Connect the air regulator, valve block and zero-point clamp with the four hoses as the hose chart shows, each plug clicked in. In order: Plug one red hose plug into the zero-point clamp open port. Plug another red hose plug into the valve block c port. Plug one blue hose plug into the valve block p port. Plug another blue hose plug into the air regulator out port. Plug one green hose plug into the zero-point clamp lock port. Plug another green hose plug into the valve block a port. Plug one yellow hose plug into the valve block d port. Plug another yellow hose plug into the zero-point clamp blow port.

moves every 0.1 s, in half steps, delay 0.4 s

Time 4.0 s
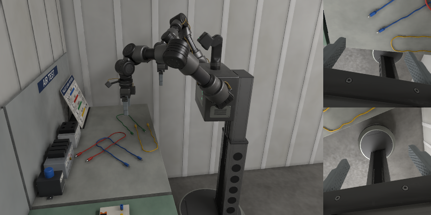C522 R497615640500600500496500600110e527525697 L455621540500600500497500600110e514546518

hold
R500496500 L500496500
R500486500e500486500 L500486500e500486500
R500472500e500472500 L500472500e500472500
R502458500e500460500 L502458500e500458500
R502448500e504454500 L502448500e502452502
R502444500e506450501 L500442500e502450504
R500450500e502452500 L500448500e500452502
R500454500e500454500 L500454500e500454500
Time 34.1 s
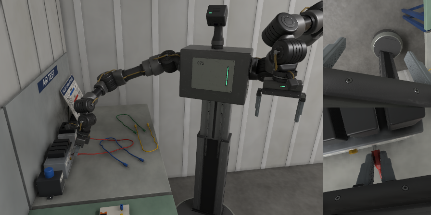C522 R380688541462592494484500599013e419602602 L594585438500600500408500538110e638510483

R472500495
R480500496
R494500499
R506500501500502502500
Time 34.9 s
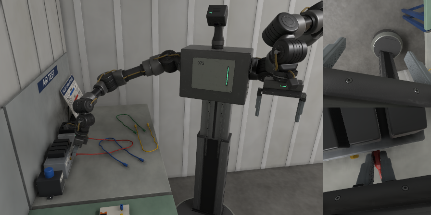C522 R378688541461592493484500599013e419602602 L594585438500600500408500538110e638510483

hold
hold
R506500501500500498515
hold
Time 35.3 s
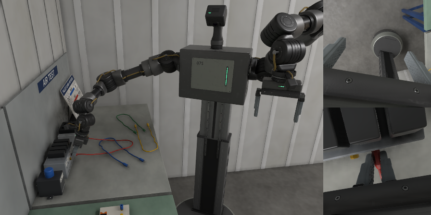C522 R378688541460592494485500599013e419602602 L593585437500600500408500538110e638510483

hold
R502498500
R510484499
R526458499500498500500
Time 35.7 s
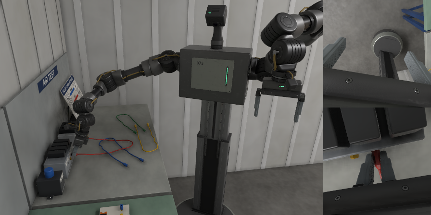C522 R378688541461592494485500599013e419602602 L593585438500600500408500538110e638510483

R538446500500490500500
R540454501500474500500
R538470500500464500500
R538478500500458500500
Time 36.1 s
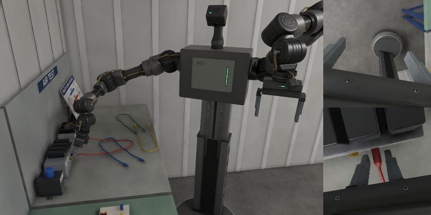C522 R379687541461592494485500599028e419602602 L593585438500600500408500538110e638510483

R538482498500458500500
R540482499500458498500
R545486497500458498500
R547486495500458500500
